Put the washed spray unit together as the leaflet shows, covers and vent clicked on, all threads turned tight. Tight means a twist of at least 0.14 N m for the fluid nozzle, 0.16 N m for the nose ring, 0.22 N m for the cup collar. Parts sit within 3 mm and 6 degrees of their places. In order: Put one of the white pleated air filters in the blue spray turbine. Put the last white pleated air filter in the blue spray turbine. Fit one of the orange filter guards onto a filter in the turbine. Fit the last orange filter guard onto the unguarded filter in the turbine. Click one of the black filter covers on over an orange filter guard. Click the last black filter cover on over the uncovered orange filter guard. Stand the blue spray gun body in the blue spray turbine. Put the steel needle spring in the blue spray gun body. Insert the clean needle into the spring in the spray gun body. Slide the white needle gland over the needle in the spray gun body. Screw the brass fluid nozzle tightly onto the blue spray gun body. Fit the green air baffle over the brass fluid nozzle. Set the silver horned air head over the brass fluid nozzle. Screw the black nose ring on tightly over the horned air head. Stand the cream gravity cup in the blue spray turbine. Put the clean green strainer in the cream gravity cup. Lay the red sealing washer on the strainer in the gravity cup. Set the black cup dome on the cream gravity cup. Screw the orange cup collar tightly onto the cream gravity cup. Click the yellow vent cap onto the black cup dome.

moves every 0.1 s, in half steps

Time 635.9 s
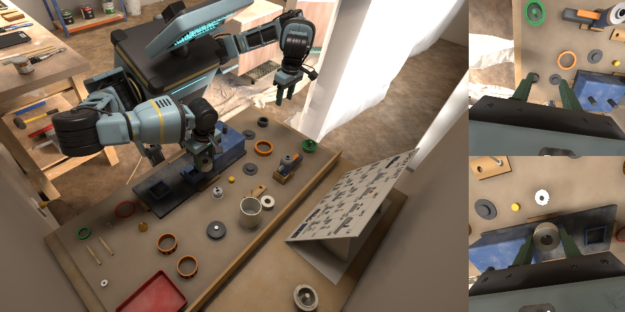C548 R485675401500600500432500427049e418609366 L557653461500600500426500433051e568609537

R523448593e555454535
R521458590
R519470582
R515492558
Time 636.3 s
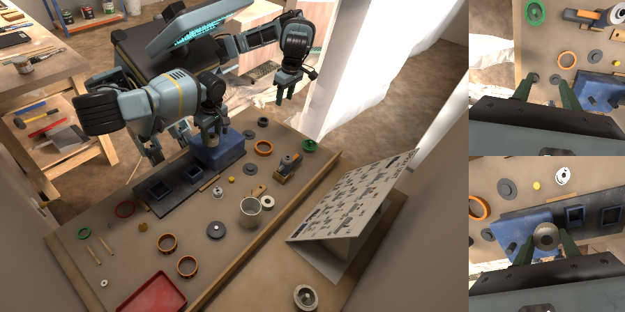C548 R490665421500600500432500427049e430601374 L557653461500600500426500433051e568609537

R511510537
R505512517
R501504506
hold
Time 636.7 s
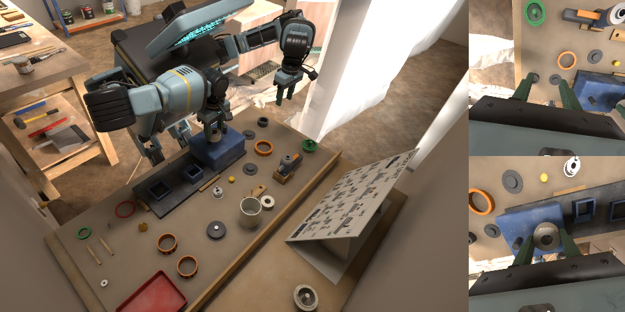C548 R491667426500600500432500427049e434600376 L557653461500600500426500433051e568610537

hold
hold
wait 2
R488504512
R478508522e497488507
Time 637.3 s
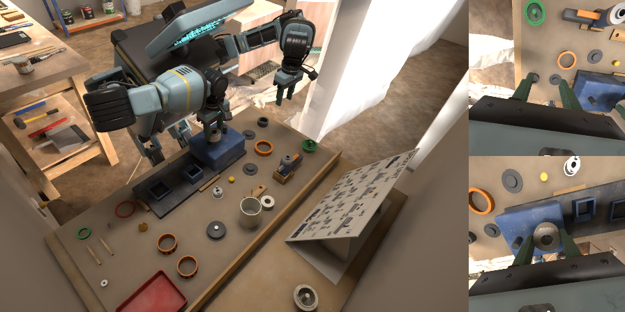C548 R491667427500600500432500427049e434600376 L557653461500600500426500433051e568610537

R476510523e497488507
R483510517e500496502
R491514508
R496520503
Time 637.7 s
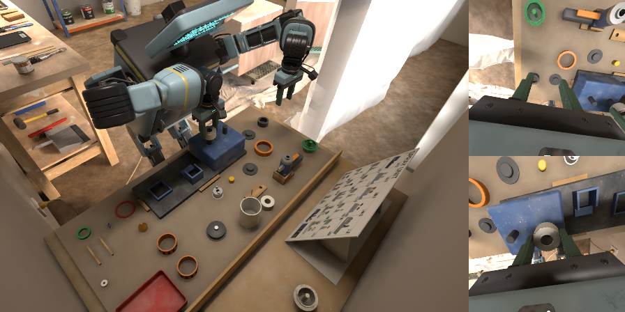C548 R487669430500600500432500427049e434599377 L557653461500600500426500433051e568609537

R500530500
R500536500
R500536500
R500532500
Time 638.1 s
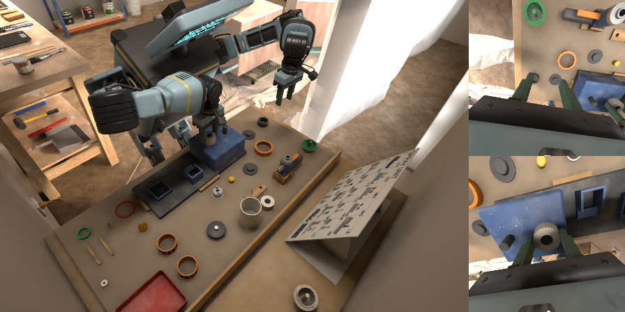C548 R487677431500600500432500427049e436602376 L557653461500600500426500433051e568609537

R500518500
R502506498
hold
hold
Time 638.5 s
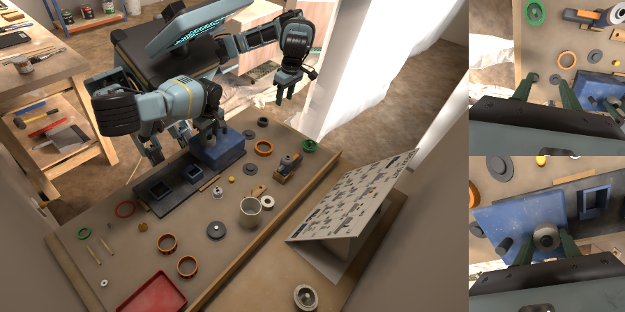C548 R487679430500600500432500427049e437604375 L557653461500600500426500433051e568609537

R500504500
hold
hold
R500504500500500498515
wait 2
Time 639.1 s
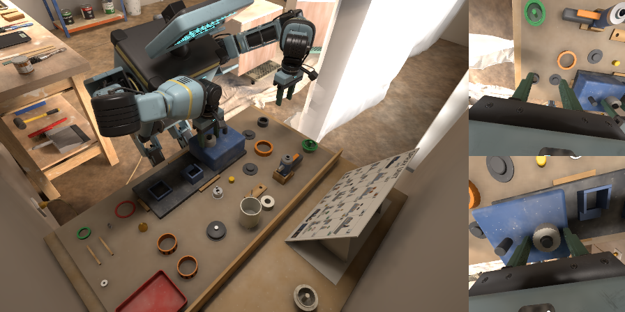C548 R487679430500600500432500427064e437604375 L557653461500600500426500433051e568609537

hold
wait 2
R503478495498502500500
R510460490498504498500e487476508
R524452477495510495500
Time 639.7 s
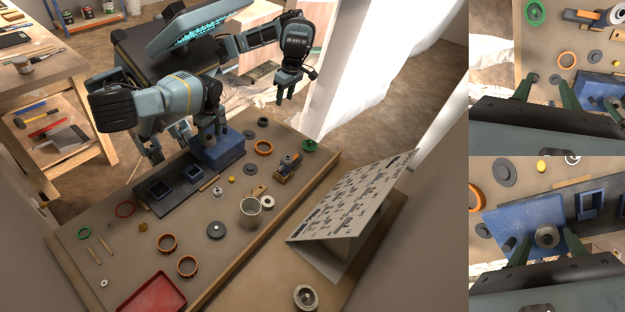C548 R488674429501600499430500428064e435601376 L557653461500600500426500433051e568609537

R540460462493516493500
R557486445493518495500
R569514432495520495500e516516499
R574528427495522495500e522518500
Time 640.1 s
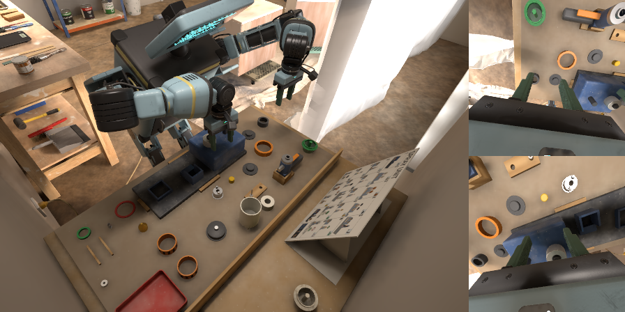C548 R501672416505600494421500439064e436601376 L557654461500600500426500433051e568610537

R576528425493524493503e529520503
R574528427491524494500e536522506
R574530427491524494500e540524509
R576528427491524494500e543524512
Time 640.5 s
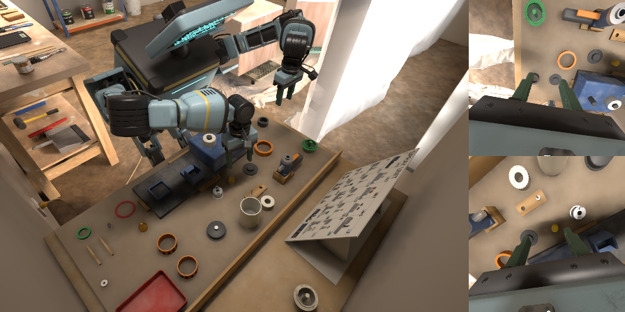C548 R517679400507599487411500455067e443606377 L557653461500600500426500433051e568609537

R574528427491524496500e545528514
R574530425491524496500e552532519
R573530430491522496500
R564536437491520496500
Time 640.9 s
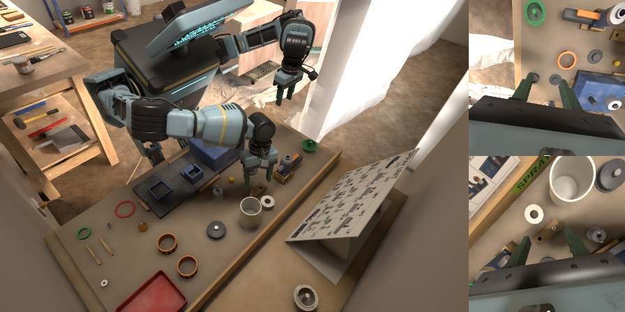C548 R532685385506598479404500471067e454613381 L557653461500600500426500433051e568610537

R553536448491518498500
R538532463493512497500
R524524477495508497500
R512516490
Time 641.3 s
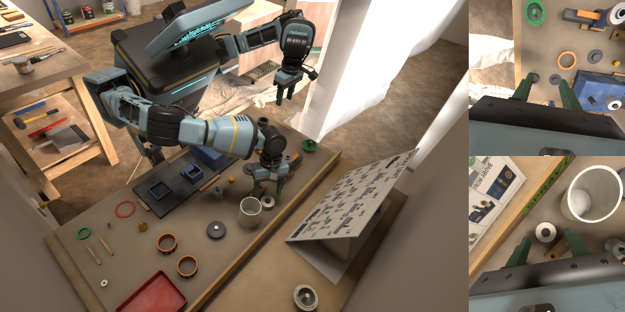C548 R539691377505597475402500479067e461620385 L557653461500600500426500433051e568609537

hold
hold
R500500500
hold
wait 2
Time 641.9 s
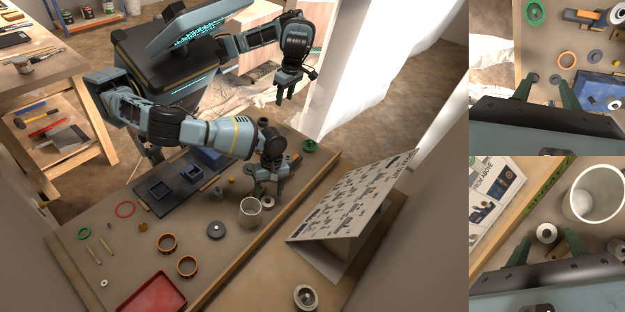C548 R540692377506597475402500479067e462621385 L557653461500600500426500433051e568609537

R502514500
R504530497
R504538497
R502538500
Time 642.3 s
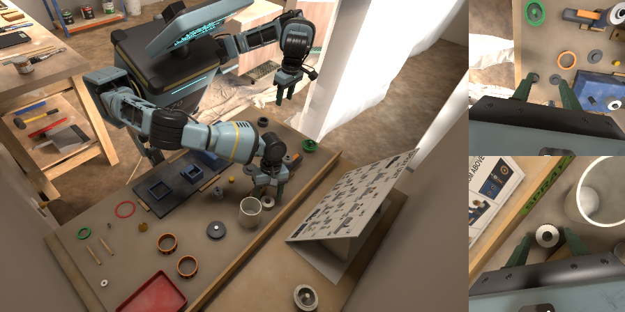C548 R540698377506597475402500479067e463624385 L557653461500600500426500433051e568610537

R500532502
R500522500
R500512500
hold
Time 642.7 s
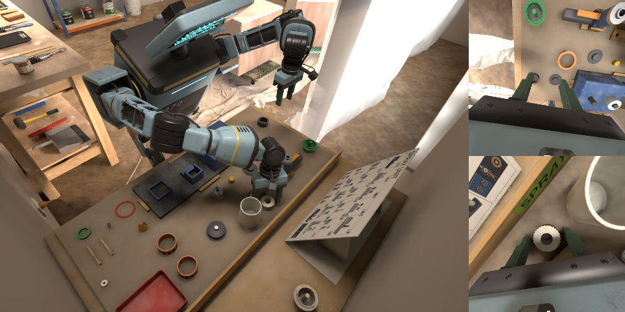C548 R540702377506597475402500479067e464627385 L557653461500600500426500433051e568609537

hold
R500500500498500500479
hold
hold
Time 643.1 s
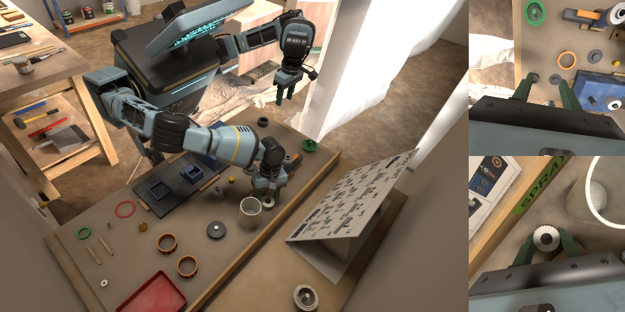C548 R540702377505596474402500479049e464626385 L557653461500600500426500433051e568609537

hold
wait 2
R498480502
R497458505
R490436514
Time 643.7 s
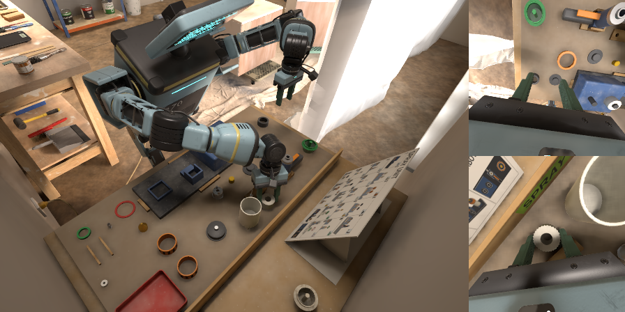C548 R540698377505596474402500479049e463624385 L557653461500600500426500433051e568609537

R483424528e480444502
R470426548
R459438566
R450454580
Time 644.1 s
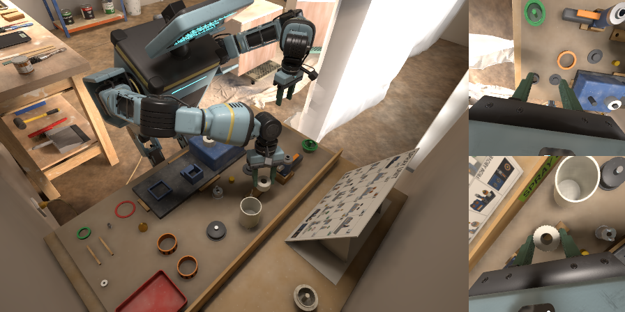C548 R534683387506596474402500479049e458612385 L557653461500600500426500433051e568609537

R446464585
R445468589e480454512
R445468589e483454517
R444468592e485456519
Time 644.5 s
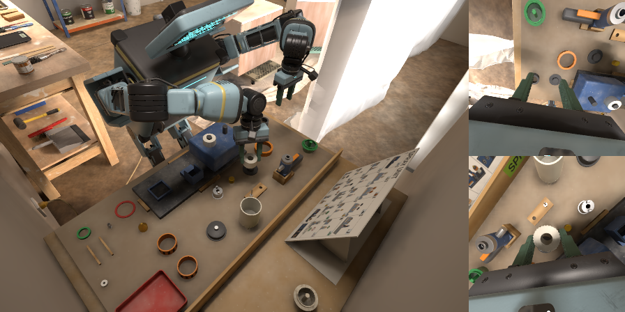C548 R523675406506596474402500479049e453602387 L557653461500600500426500433051e568610537

R443468590e490460522
R445470589e495474517
R447472589e502490512
R450474584e510500508 L500500500
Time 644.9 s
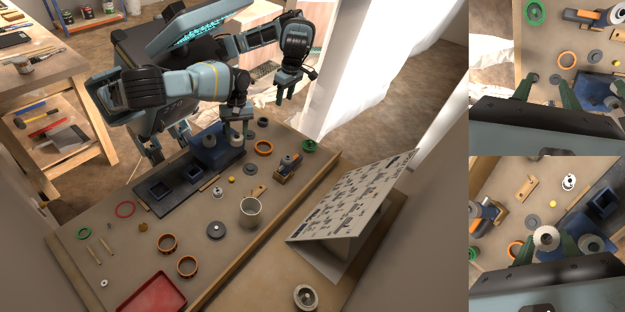C548 R511668425506596474402500479049e451596391 L557653461500600500426500433051e568610537

R455480573e514504510
R467494553
R480504534
R489504518
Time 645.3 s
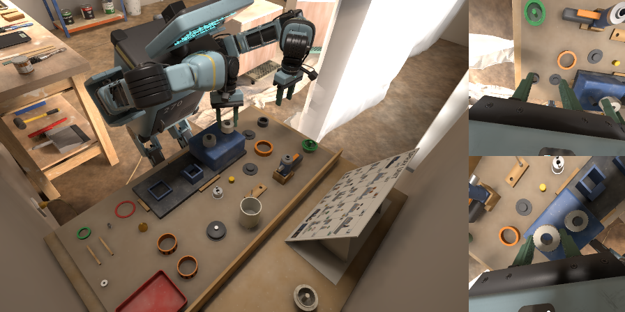C548 R503666438506596474402500479049e454595393 L557653461500600500426500433051e568610537

R496504509
hold
hold
hold
hold
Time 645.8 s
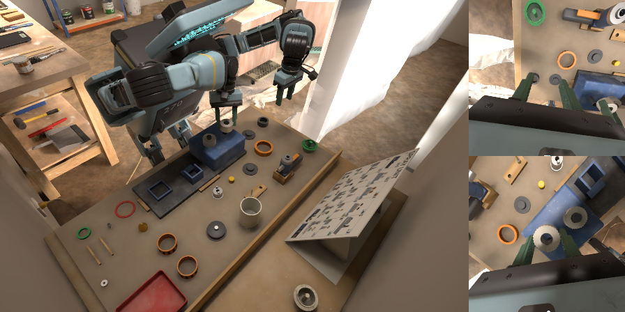C548 R503666439505597474402500479049e454595393 L557653461500600500426500433051e568609537

hold
R497502515
R496504531
R496508533
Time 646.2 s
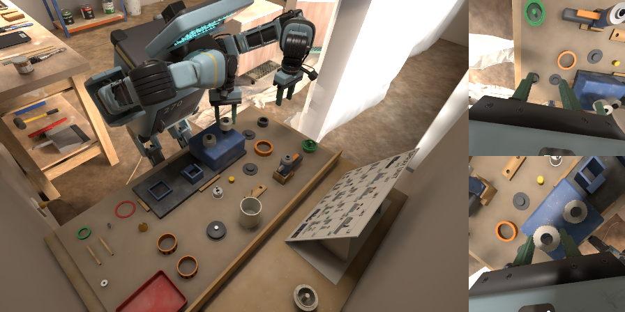C548 R502667443505597474402500479049e456595395 L557653461500600500426500433051e568609537

R496510523
R496514511
R498518502
R500528500
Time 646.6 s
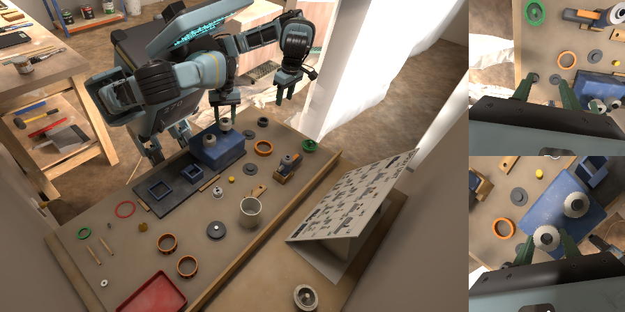C548 R501671445506597474402500479049e458596397 L557653461500600500426500433051e568609537

R500538500
R500538500
R500530500
R500518500
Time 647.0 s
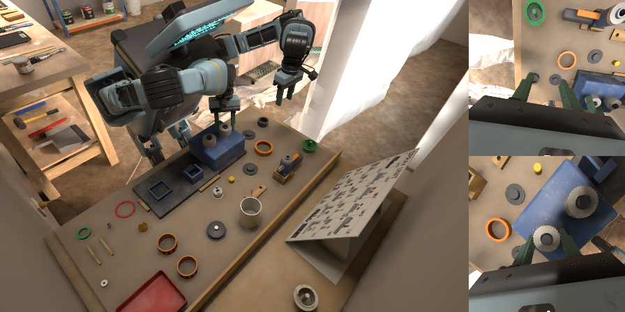C548 R501678445505597474402500479049e461599397 L557653461500600500426500433051e568609537

R500508500
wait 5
R500502500500500500515
hold
hold
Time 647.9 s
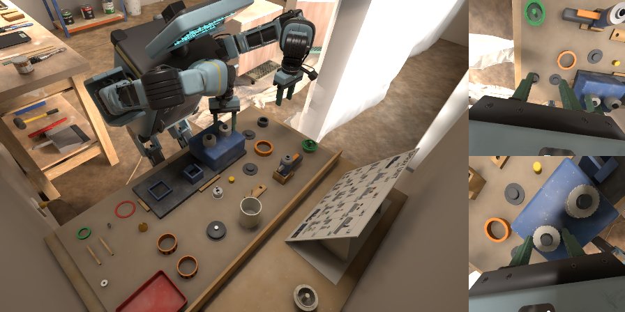C548 R501678445505597474402500479064e461600397 L557653461500600500426500433051e568610537

hold
R500500500
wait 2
R499478496e487486498
R498456488502500502500e474478491
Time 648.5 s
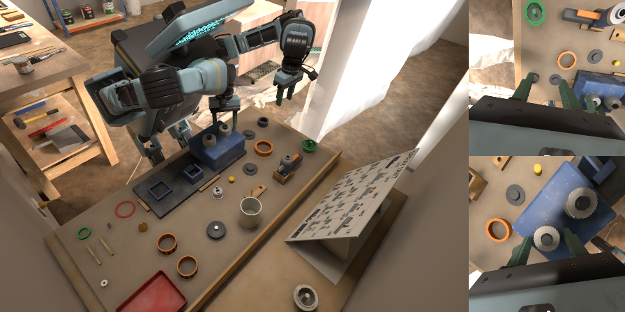C548 R501675444505597475402500479064e460599397 L557653461500600500426500433051e568610537

R494446465504502501500
R487448439506504501503
R482468414506506501500
R479490398506506501500
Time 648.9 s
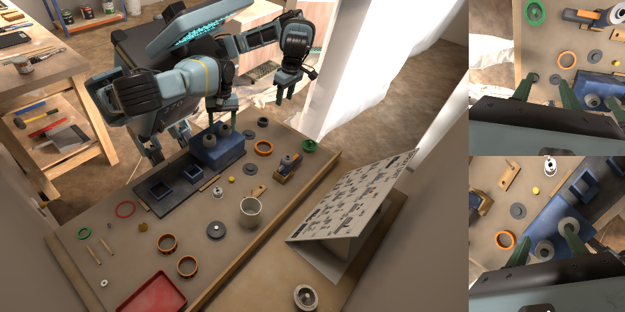C548 R498667430504598479402500482067e448597387 L557653461500600500426500433051e568610537

R479510394506506501500e429526436
R481518396504506501500e428526442
R481522396504506501500e431532448
R479526396506508501504e430538452
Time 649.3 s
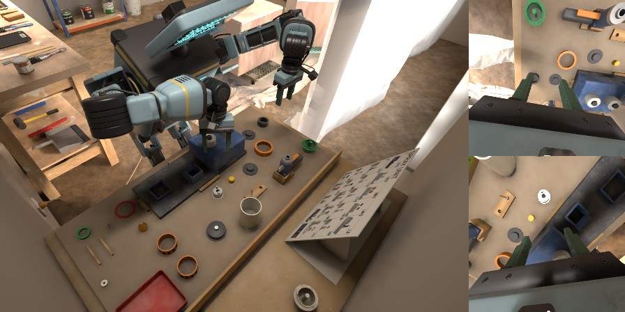C548 R494671407502599483401500487067e433604373 L557653461500600500426500433051e568609537

R479526396506508501500
R481526396504506501504
R481524398504506501500
R481524396504506501500
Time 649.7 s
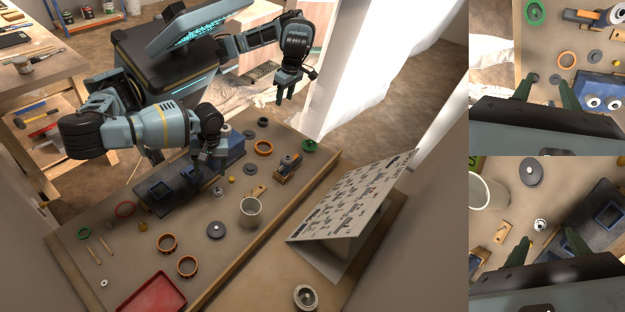C548 R489676384501599488400500492072e419612365 L557653461500600500426500433051e568610537

R481526396506506501500e450528483
R481526398506506501500
R481524398504506499503
R479526396504506499500
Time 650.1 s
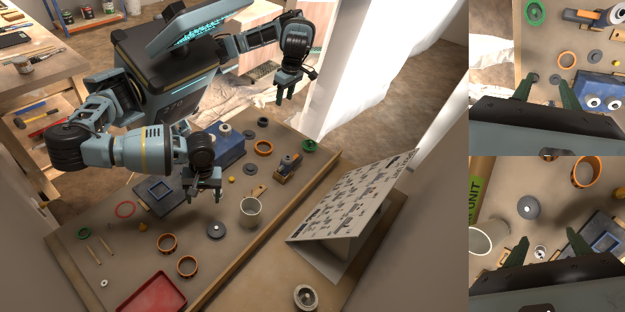C548 R485682362500600492400500496075e409619362 L557653461500600500426500433051e568609537

R479526396506508501500
R481526396506508501500
R481524398504506499500e495514497
R481524398504506499503
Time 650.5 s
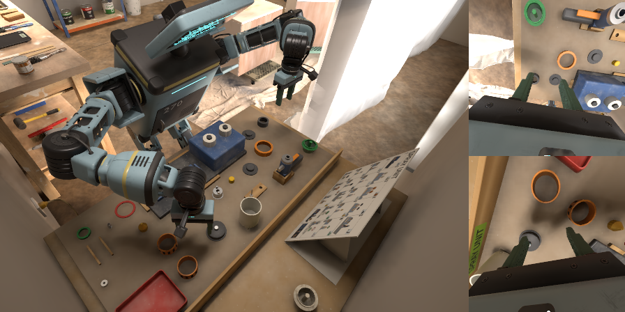C548 R480688339500600497400500501078e406625360 L557653461500600500426500433051e568609537

R485520405504506499500
R487522417504504499500
R491516439502504500500
R493510461502502500500
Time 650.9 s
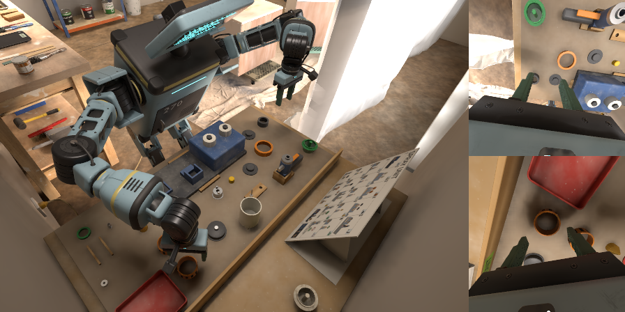C548 R478692323500600500400500505078e410629360 L557653461500600500426500433051e568609537

R496504480
R501500492
R502500500
hold
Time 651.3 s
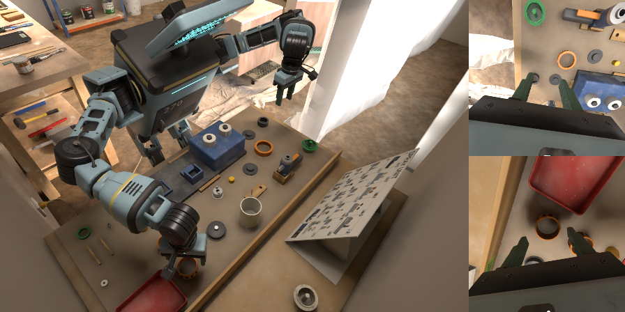C548 R477692322500600500400500505078e411629360 L557653461500600500426500433051e568609537

R500500500
hold
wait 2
R498514498
R495530497
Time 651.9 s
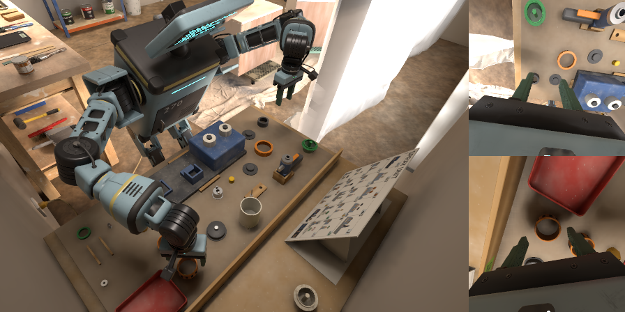C548 R477694321500600500400500505078e411630360 L557653461500600500426500433051e568609537

R495540497
R498540498
R500534500
R500526500500502500500
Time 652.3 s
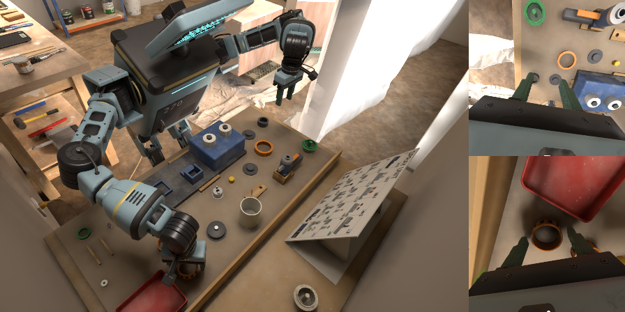C548 R476702321500600500400500505078e411633359 L557653461500600500426500433051e568609537

R500514500
hold
hold
R500498500500500500478
hold
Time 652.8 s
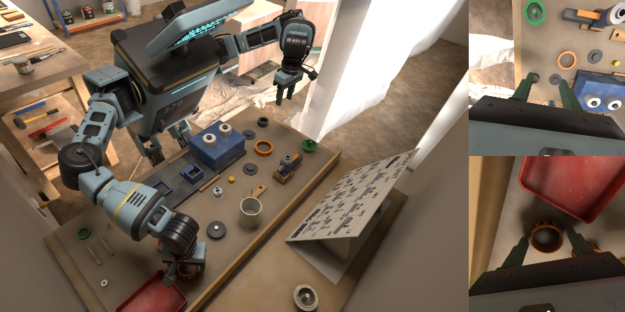C548 R476703321500600500400500506070e411634359 L557653461500600500426500433051e568609537

R500500500
hold
hold
hold
R500484502
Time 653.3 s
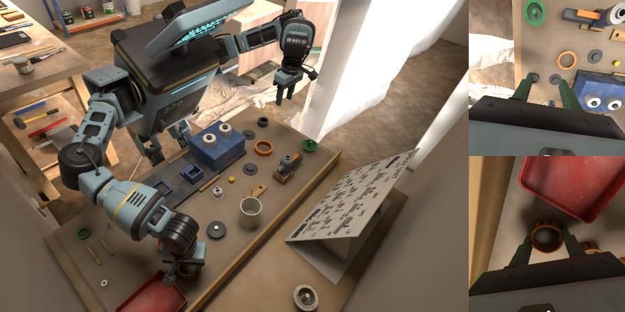C548 R476703321500600500400500506058e411634359 L557653461500600500426500433051e568609537

R500466510
R504452532500496500500
R504450556500494500500e476468504 Le500500498
R509456580500494500500e474466505
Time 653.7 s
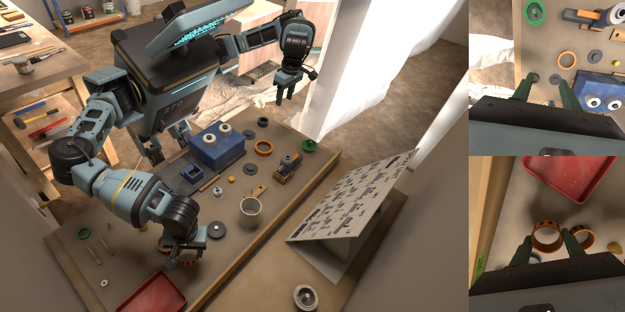C548 R477693330500600500400500503058e408629360 L557653461500600500426500433051e568609537

R509464594500494500500
R508466600500494500500
R508468600500494500500
R510470600502494502500
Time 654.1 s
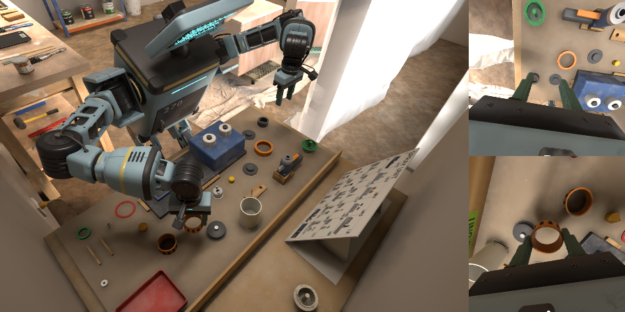C548 R479686351500600499400500498058e403624361 L557653461500600500426500433051e568609537

R510470600502492502500
R511470602500492500500e511476506
R510470600500494500500e514470508
R509468602502494500500e524470510
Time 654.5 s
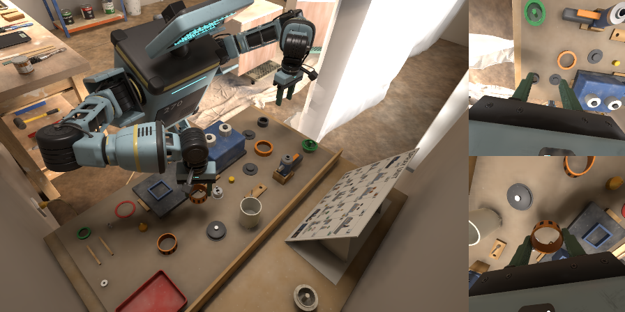C548 R482679373500600499400500493058e405619362 L557653461500600500426500433051e568609537

R511468602502492500500e526472509
R510470600500492500500e532472510
R510470600500492500500e539470513
R510470600502492500500e542466517
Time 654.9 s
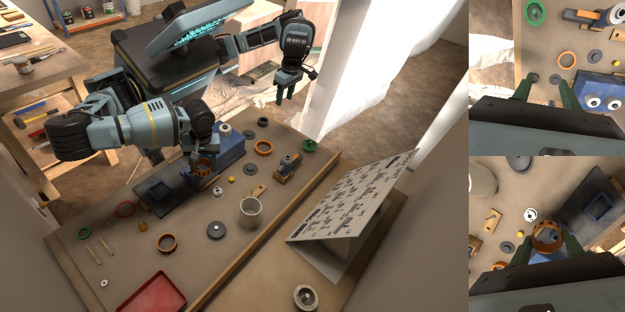C548 R484672395500600499401500487058e412613364 L557653461500600500426500433051e568609537

R510470600502494502500e546464520
R510470600500494500500e551462525
R510474600500494500500e554464529
R509482592502494500500e552470529
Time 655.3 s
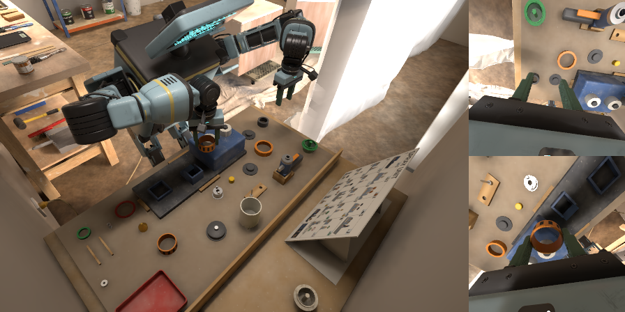C548 R486666416500600499402500482058e423605370 L557653461500600500426500433051e568610537

R507492580502494500500e550478527
R505504558500494500500e538484521
R505512536
R503510518
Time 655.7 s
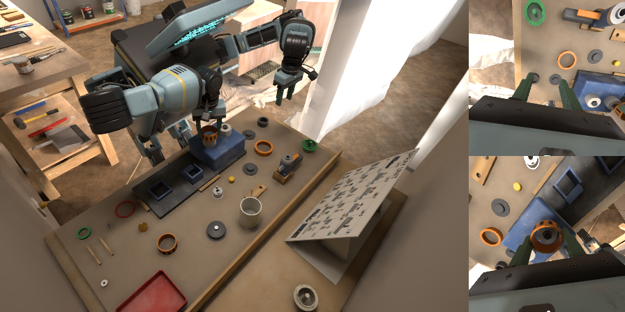C548 R487667428500600499402500479058e432601375 L557653461500600500426500433051e568609537

hold
R500500500502500500500
hold
hold
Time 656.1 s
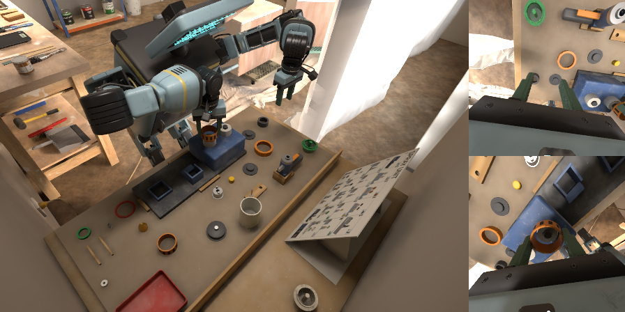C548 R487667428500600500402500479058e432601375 L557653461500600500426500433051e568609537

R500500500
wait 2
R498506509
R497512515
R498516513
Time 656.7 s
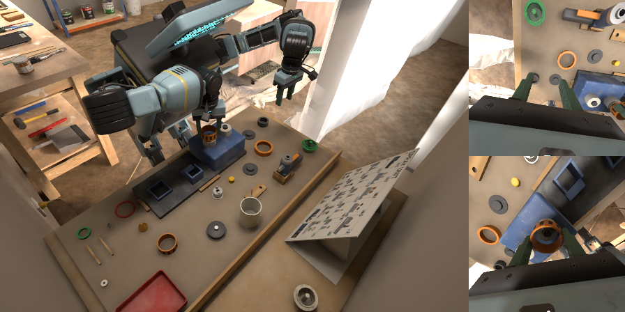C548 R487669430500600500402500479058e434601375 L557653461500600500426500433051e568609537

R499520504
R500528500
R500536500
R500536500
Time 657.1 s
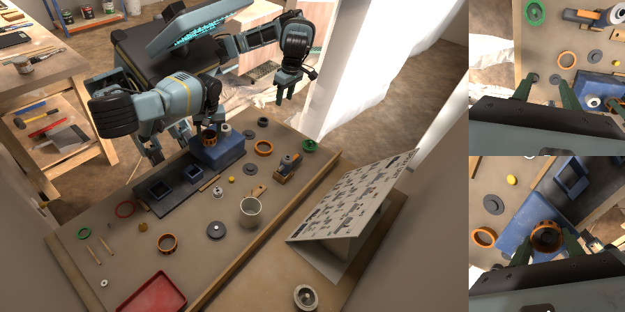C548 R487675430500600500402500479058e436604374 L557653461500600500426500433051e568609537

R500532500
R500520500
R500508500
hold
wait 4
